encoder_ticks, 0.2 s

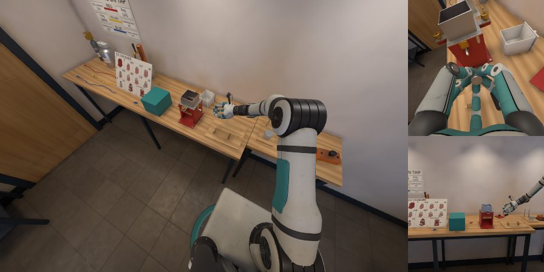R joints -26 50 88 90 49 31, 613 478 166, 6 87 -50, 29 -49 -82, 18, tips 0 -17 145, 16 -5 145, 10 14 145, -9 14 145, -16 -5 144. Torso joints 706. Base. Camera 5 224 839, 48 27 -83, 50 -87 0
1755,2621,3048,3067,2604,2398,18,0,-17,145,16,-5,145,10,14,145,-9,14,145,-16,-5,144,706,0,0,2048

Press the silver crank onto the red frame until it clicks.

1735,2711,2997,3210,2701,2410,3,0,-6,138,2,1,136,0,0,135,3,1,134,-1,1,135,706,0,0,2048
